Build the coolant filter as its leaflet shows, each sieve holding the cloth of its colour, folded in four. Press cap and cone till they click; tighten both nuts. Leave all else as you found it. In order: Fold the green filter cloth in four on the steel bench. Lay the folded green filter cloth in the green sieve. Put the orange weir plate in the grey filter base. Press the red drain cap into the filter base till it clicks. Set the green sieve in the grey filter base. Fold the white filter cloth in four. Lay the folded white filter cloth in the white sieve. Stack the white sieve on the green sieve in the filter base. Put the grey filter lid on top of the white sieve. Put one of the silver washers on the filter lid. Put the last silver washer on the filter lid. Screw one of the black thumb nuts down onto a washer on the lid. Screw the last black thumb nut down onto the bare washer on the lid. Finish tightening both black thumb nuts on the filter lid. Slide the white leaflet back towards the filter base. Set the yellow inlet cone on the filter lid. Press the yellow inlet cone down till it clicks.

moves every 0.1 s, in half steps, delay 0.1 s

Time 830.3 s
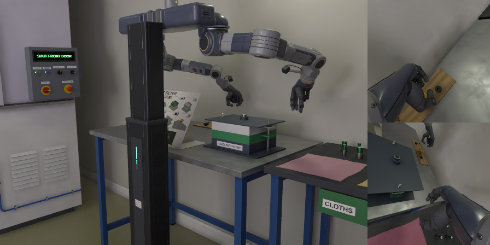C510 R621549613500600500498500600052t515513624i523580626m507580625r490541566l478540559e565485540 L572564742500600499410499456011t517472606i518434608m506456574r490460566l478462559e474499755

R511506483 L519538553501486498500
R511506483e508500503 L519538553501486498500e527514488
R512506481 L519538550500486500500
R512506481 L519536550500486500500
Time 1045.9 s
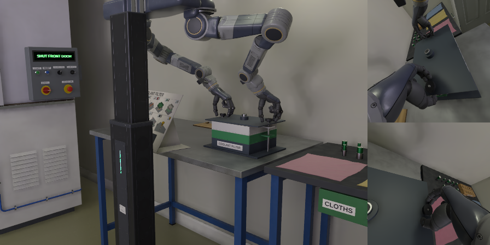C510 R593562625500600499595501530045t515517624i524577625m507577625r490540566l479539559e578468552 L547563675500600500411500546046t515484624i524423625m506423625r490460566l478461559e469487737

R500498500502434501500
R499498502502436501500
R499498502502436501500
R497498500500434500500
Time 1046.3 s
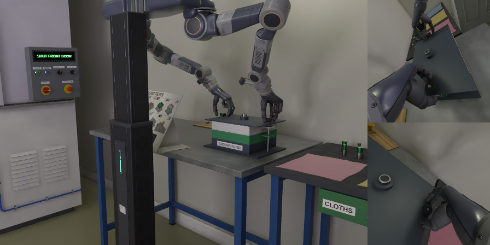C510 R593562625500600499569500573045t515517624i524577625m507577625r490540566l479539559e575457549 L547563675500600500411500546046t515484624i524422625m506423625r490460566l478461559e469487737

R497498500501434498500
R497498500502436501500
R497498500500436503500e513490523
R496498502500434500500
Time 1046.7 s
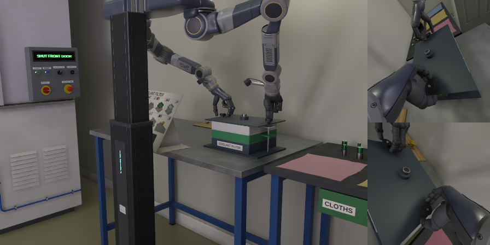C510 R593562625500600500525500597045t515517624i524577625m507577625r490540566l479539559e577450553 L547563675500600500411500546046t515484624i524423625m506423625r490460566l478461559e469487737

R494498501500434500500
R496498502502436501500e514520518
R496498502502436501500e511536509
R497498500500434500500e509546505
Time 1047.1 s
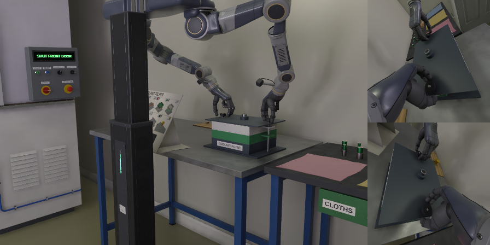C510 R593562625501600500475500597045t515517624i524577625m507577625r490540566l479539559e579452557 L547563675500600500411500546046t515484624i524422625m506423625r490460566l478461559e469487737

R497498500499434502500e511552511
R496500499499436502500
R496500499498436499500
R496498502498434499500e521524547
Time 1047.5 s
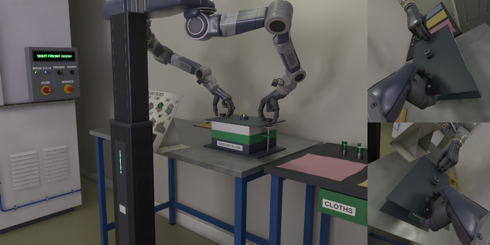C510 R593562625500600500427500569045t515517624i524577625m507577625r490540566l479539559e583462562 L547563674500600500411500546046t515484624i524422625m506423625r490460566l478461559e469487737

R496498502499434502500e517532544 Le503498500
R497498500499436502500
R497498500500436500500
R497498500500434500500
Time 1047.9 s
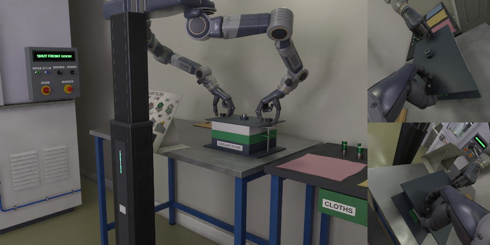C510 R593562625500600500405500531045t515517624i524577625m507577625r490540566l479539559e586466570 L547563675500600500411500546046t515484624i524422625m506423625r490460566l478461559e469487737

R494498501498434499500
R494498501498436499500
R497498500500436500500e506504548
R497498500500434500500e503514535
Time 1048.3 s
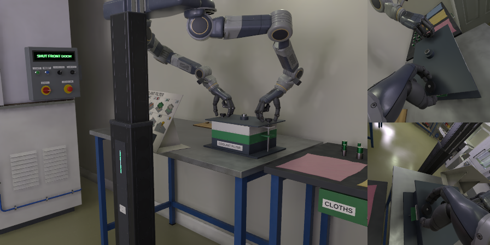C510 R593562625500600500402500481045t515517624i524577625m507577625r490540566l479539559e589466581 L547563675500600500411500546046t515484624i524423625m506423625r490460566l478461559e469487737

R497500500500446500500
R497500500498472499500
R498498499498492499500
hold
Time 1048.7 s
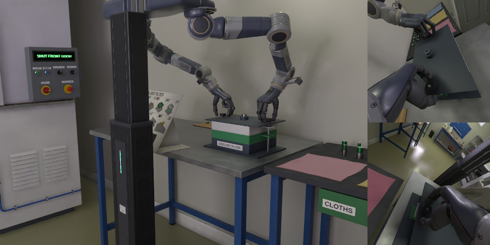C510 R593562625500600500416500445045t515517624i524577625m507577625r490540566l479539559e589467587 L547563675500600500411500546046t515484624i524422625m506423625r490460566l478461559e469487737

hold
Rt500505500i500496500m500496500
hold
Ri500496500m500496500
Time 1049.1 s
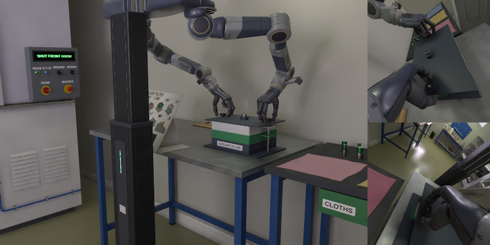C510 R593562625500600500416500446041t515519624i524575625m507575625r490540566l479539559e589467587 L547563675500600500411500546046t515484624i524422625m506423625r490460566l478461559e469487737

Rt500504500i500496500m500496500
Rt500504500i500496500m500496500
Rt500504500i500496500m500496500
Rt500504500i500496500m500496500
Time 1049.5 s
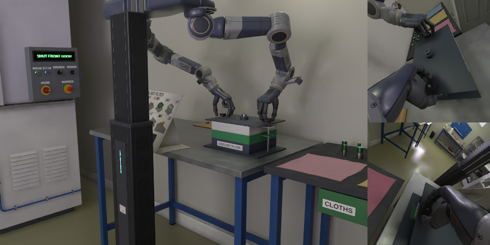C510 R593562625500600500416500446031t515524624i524570625m507570625r490540566l479539559e589467587 L547563675500600500411500546046t515484624i524422625m506423625r490460566l478461559e469487737

Rt500504500i500496500m500496500
Rt500504500i500496500m500496500
Rt500503499i500499500m500499500
Rt501514496i499495498m499495498r500500498l500500499
Rt502524492i498490497m499490496r500500497l500500497
Rt503528490i498487496m499487495l501500497
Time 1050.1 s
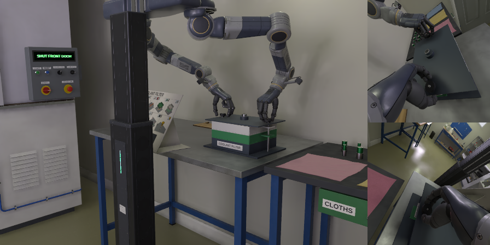C510 R593562625500600500416500446025t515528624i524567625m506567625r490540565l479539559e589467587 L547563675500600500411500546046t515484624i524423625m506423625r490460566l478461559e469487737

Rr500500497
Ri499486496m500487495r500500497l501501498
Rl500500498
Rt502526490r500500497l500500498
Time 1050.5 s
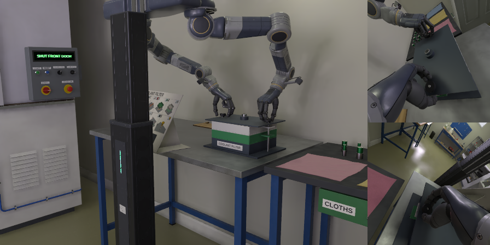C510 R593562625500600500416500446023t515529624i524566625m506567625r490540562l479539556e589467587 L547563675500600500411500546046t515484624i524422625m506423625r490460566l478461559e469487737

Rl500500498
Rr500501497l500501498
R496498499500512500500
R496500499500526500500
R496500499500524500500r500501499l500501498
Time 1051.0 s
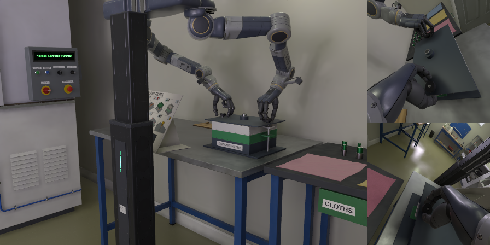C510 R593562625500600500414500449023t515529624i525566625m506566625r490541558l479540553e589467587 L547563675500600500411500546046t515484624i524423625m506423625r490460566l478461559e469487737

hold
hold
R496500502501524498500t504527490r499501499
R494500501501548498500
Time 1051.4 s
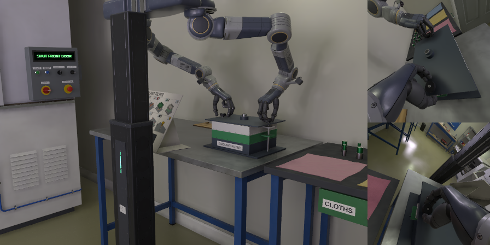C510 R593562625500600499408500460023t514528624i525566625m506566625r490542557l478541551e589468583 L547563675500600500411500546046t515484624i524422625m506423625r490460566l478461559e469487737

R496498499500556500500
R496500499500558500500
R496500502500558500500
R496498502500558500500
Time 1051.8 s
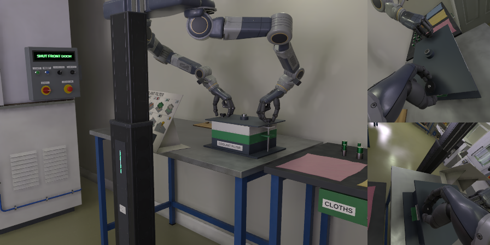C510 R593562625500600500400500497023t514528624i525565625m506566625r490542556l478541551e587469576 L547563675500600500411500546046t515484624i524422625m506423625r490460566l478461559e469487737

R494498501501558498500
R494500501501558498500
R496498502500556500500
R496498502500556500500
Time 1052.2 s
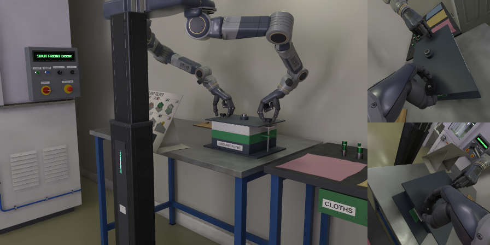C510 R593562625500600500408500540023t515528624i525565625m506566625r490542556l478541551e584469565 L547563674500600500411500546046t515484624i524422625m506423625r490460566l478461559e469487737

R496500502501558498500
R496498502501558498500t505527490i497487496r500501499l500501500
R496498502500556500500
R496498502500556500500
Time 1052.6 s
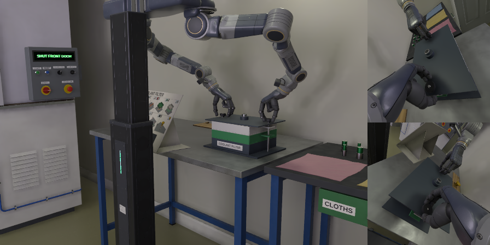C510 R593562625500600499434500575023t515528624i525565625m506566625r490542556l478541551e579468555 L547563674500600500411500546046t515484624i524422625m506423625r490460566l478461559e469487737

R496498502501558498500
R496498502501558498500
R496498502501556498500
R496498502500556500500
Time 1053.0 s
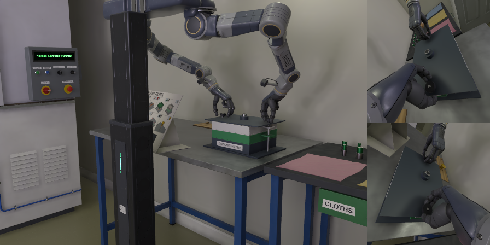C510 R593562625500600500472500596023t516528624i524565625m506566625r490543556l478542551e575464547 L547563674500600500411500546046t515484624i524423625m506423625r490460566l478461559e469487737

R496498502500558500500
R496498502501554498500
R496498502501532498500
hold
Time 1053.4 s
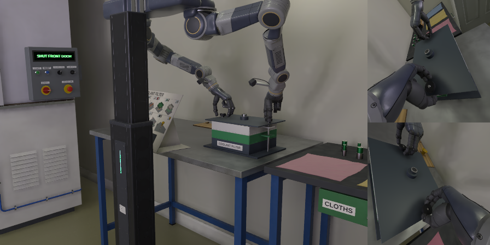C510 R593562625500600500515500599023t516528624i524565625m506566625r490543556l478542551e574456547 L547563675500600500411500546046t515484624i524422625m506423625r490460566l478461559e469487737

R496498502498500499500
hold
hold
R495498503500522500500t502527490
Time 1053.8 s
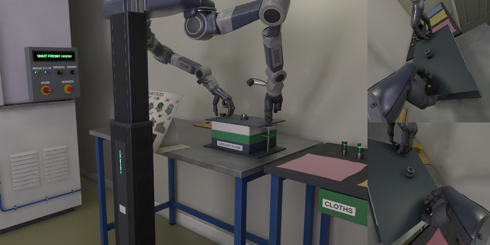C510 R593562625500600500520500598023t516528624i524565625m506566625r490543556l478542551e575455548 L547563675500600500411500546046t515484624i524422625m506423625r490460566l478461559e469487737

R496498505500546500500
R496498505501550498500e523464551
R498498503500546497500e513488528
R498498503498544499500e509504515
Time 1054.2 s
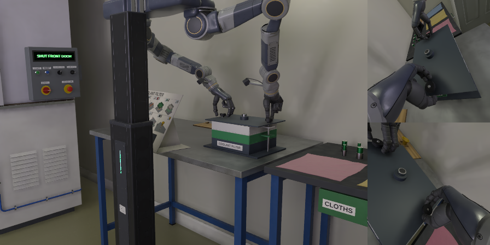C510 R593562625500600501545499589023t515528624i524565625m506566625r490543556l478542551e578449555 L547563674500600500411500546046t515484624i524422625m506423625r490460566l478461559e469487737

R499498502498548499500e508514509
R499498502498554499500e506532499
R498498503498556499500e501554486
R498498503498556499500e496574476
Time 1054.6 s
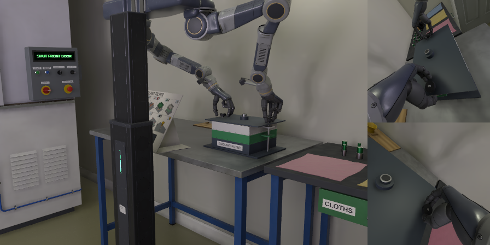C510 R593562625500600500575500566023t514528624i524565625m506566625r490543556l478542551e579452556 L547563675500600500411500546046t515484624i524423625m506423625r490460566l478461559e469487737

R499498502500556500500e490586477
R497498500500558500500
R497498500498558499500
R498498503498556499500e516550535
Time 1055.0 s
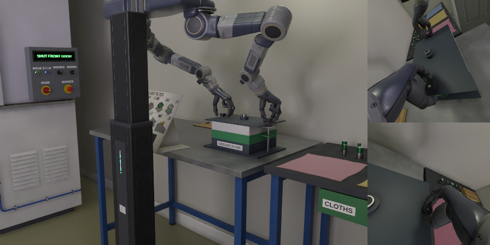C510 R593562625500600500598500522023t514528624i524565625m506566625r490543556l478542551e578472553 L547563675500600500411500546046t515484624i524422625m506423625r490460566l478461559e469487737

R498498503498556499500
R497498500500556500500
R497498500500558500500t505528490
R497498500498558499500e507548543
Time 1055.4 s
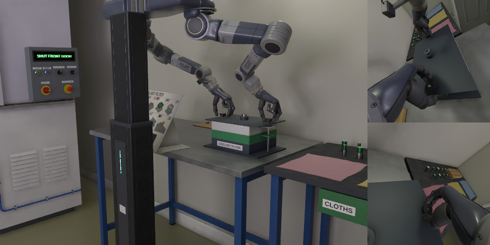C510 R593562625500600500599500484023t514528624i524565625m506566625r490543556l478542551e579480558 L547563675500600500411500546046t515484624i524423625m506423625r490460566l478461559e469487737

R497498500498556499500e510534546
R499498502500556500500e508528545
R499498502500558500500
R497498500500548500500
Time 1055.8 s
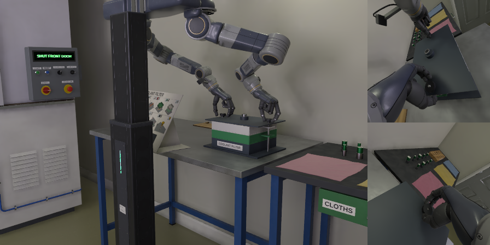C510 R593562625500600500579500439023t515528624i524565625m506566625r490543556l478542551e581491569 L547563675500600500411500546046t515484624i524423625m506423625r490460566l478461559e469487737

R497498500500524500500
hold
hold
Rt503521493i498490497m500491496
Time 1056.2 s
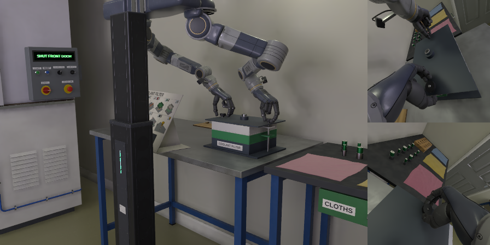C510 R593562625500600500568500427023t515528624i524565625m506566625r490543556l478542551e580494570 L547563675500600500411500546046t515484624i524423625m506423625r490460566l478461559e469487737

Rt501507498i499497499m500497499
Rt500499500i500501500m500501500
Rt500498500i500502500m500502500
Rt500497500i500503500m500503500
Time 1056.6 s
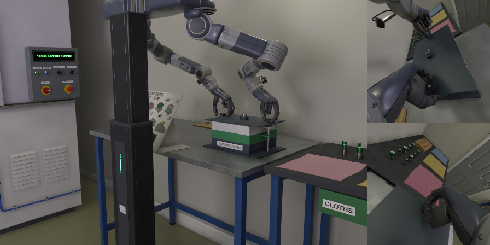C510 R593562625500600500568500427026t515527624i524567625m506568625r490543556l478542551e580493570 L547563675500600500411500546046t515484624i524422625m506423625r490460566l478461559e469487737

Rt500496500i500504500m500504500
Rt500490500i500510500m500509500r500498504l501498503
Rt500492500i500507500m500506500r500499504l501497505
Rm500504500r500498507l501497505
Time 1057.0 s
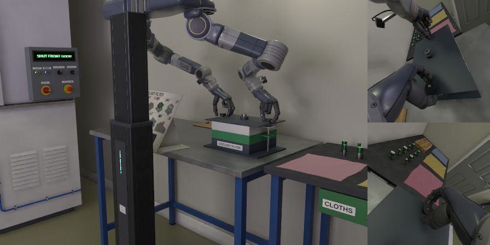C510 R593562625500600500569500427035t515522624i524572625m506572625r490543556l478542551e580493570 L547563675500600500411500546046t515484624i524423625m506423625r490460566l478461559e469487737

Rr500500504l500499505
Rr500500504
Rr500500502l500500503
Rr500500502
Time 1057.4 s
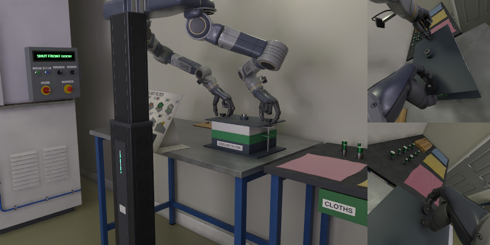C510 R593562625500600500569500427045t515517624i524577625m506576625r490541563l478539557e580493570 L547563675500600500411500546046t515484624i524422625m506423625r490460566l478461559e469487737

hold
Rr500500501
R497498500500496500500r500499501
R497498500500474500500e505478491
R498498499500448500500r500499501
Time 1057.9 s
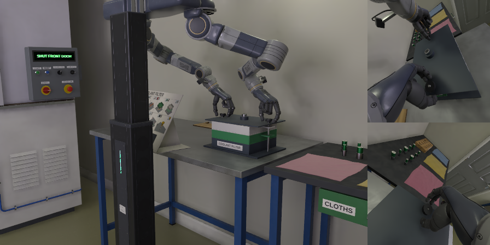C510 R593562625500600500574500433045t515517624i524577625m506576625r490540565l478539559e581491569 L547563675500600500411500546046t515484624i524422625m506423625r490460566l478461559e469487737

R497498498500436500500e505452468
R497498498501434498500
R497498500501434498500e498448463
R497498500500434500500
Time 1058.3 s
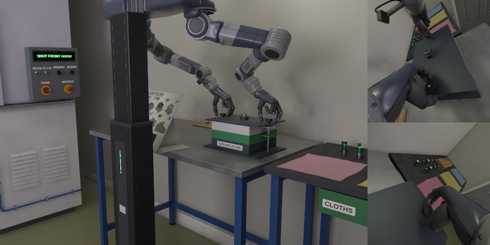C510 R593562625500600500597500477045t515517624i524577625m506576625r490540566l478539559e581481561 L547563675500600500411500546046t515484624i524423625m506423625r490460566l478461559e469487737

R497498500500434500500e493442464
R497498500500436500500
R496498499500436500500e482454461
R497498498502434501500e473462453
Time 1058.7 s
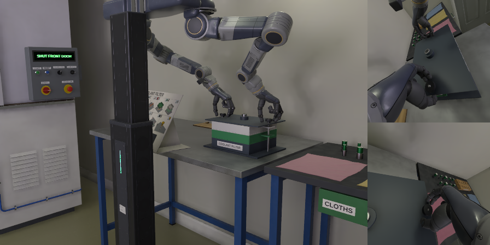C510 R593562625500600499598500521045t515517624i524577625m506576625r490540566l478539559e579471555 L547563675500600500411500546046t515484624i524423625m506423625r490460566l478461559e469487737

R498498499502434501500
R500498500503436500500
R497498500503436500500e498446503
R499498502500434500500
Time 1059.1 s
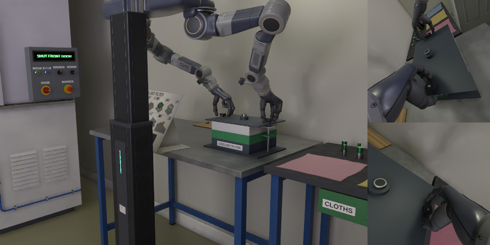C510 R593562625500600500572500570045t515517624i524577625m506576625r490540566l478539559e575458548 L547563674500600500411500546046t515484624i524423625m506423625r490460566l478461559e469487737

R499498502500434500500
R498498503502436501500
R496498499502436501500
R496498499500434500500
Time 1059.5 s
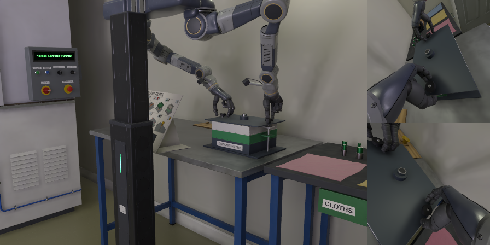C510 R593562625500600500535500594045t515517624i524577625m506576625r490540566l478539559e576452552 L547563675500600500411500546046t515484624i524422625m506423625r490460566l478461559e469487737

R496498499500434500500e515496527
R496498502502436501500
R496498502500436503500e513522515
R496498502500434500500e513538510
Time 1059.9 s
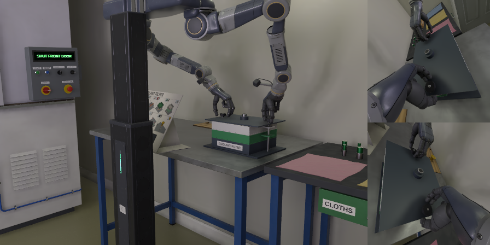C510 R593562625500600500485500599045t515517624i524577625m506576625r490540566l478539559e579450556 L547563675500600500411500546046t515484624i524422625m506423625r490460566l478461559e469487737

R497498500500434500500e509542505
R497498500500434500500e509552507
R496500499499436502500e514544521
R496500499499436502500
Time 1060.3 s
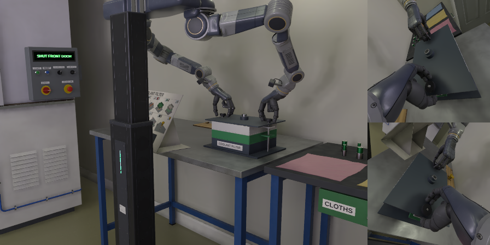C510 R593562625500600501439500579045t515517624i524577625m506576625r490540566l478539559e581459557 L547563674500600500411500546046t515484624i524423625m506423625r490460566l478461559e469487737

R496498502498434499500
R498498503498434499500e518528545 Le503500500
R497498500500436500500
R496498499499436502500
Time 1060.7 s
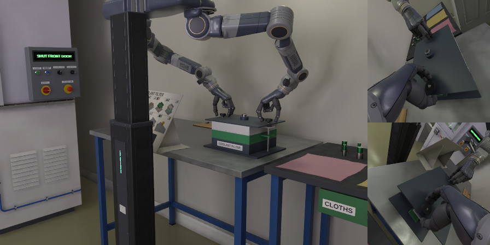C510 R593563625500600500408500540045t515517624i524577625m506576625r490540566l478539559e585465566 L547563675500600500411500546046t515484624i524422625m506423625r490460566l478461559e469487737

R497498500500434500500
R497500500500434500500
R494498501498436499500
R494498501498436499500e507508549
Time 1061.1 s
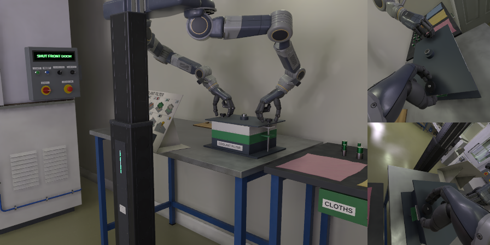C510 R593562625500600501400500491045t515517624i524577625m506576625r490540566l478539559e588466578 L547563675500600500411500546046t515484624i524422625m506423625r490460566l478461559e469487737

R497498500500434500500e505514542
R497498500500440500500
R496498499498464499500
R498498499498488499500
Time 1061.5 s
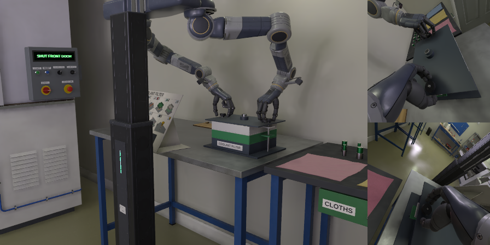C510 R593562625500600500416500446045t515517624i524577625m506576625r490540566l478539559e589467587 L547563675500600500411500546046t515484624i524422625m506423625r490460566l478461559e469487737

hold
hold
Rt500504500i500496500m500496500
Rt500505500
Ri500495500m500496500
